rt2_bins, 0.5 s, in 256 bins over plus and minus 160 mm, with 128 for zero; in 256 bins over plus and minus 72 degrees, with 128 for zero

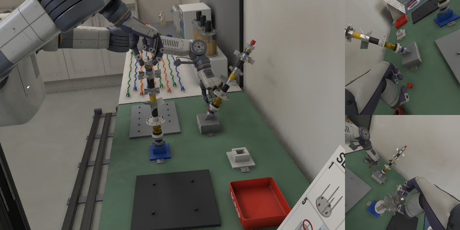R 470 18 323, 0 0 -100, 99 12 0, 21, tips 12 28 124, 25 64 125, 5 64 126, -10 43 56, -22 41 51. L 689 282 42, 0 0 -100, -34 94 0, 9, tips 17 -30 107, 18 -64 108, 7 -43 74, -10 -40 66, -21 -39 59. Camera 491 -976 612, 3 90 -43, 99 -8 -9

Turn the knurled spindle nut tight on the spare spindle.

0 127 128 129 128 128 128 236 122 115 133 129 134 130 128 135 131 128 128 128 128 128 128 128 128 128 128 128 128 231 128 128 128 128 128 128 128 128 128 128 128 128 128 128 128
